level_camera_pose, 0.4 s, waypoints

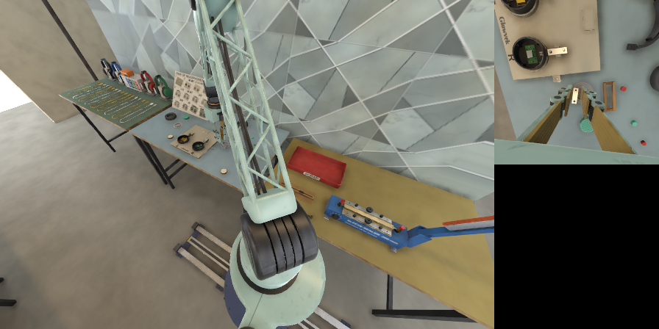R -181 723 876, 0 100 0, 71 0 70, 23. Base. Camera 792, 0 75 66, 100 0 0
R455681469500600500571500570023 B500500500

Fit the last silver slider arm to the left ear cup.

R455690469500600500571500571024
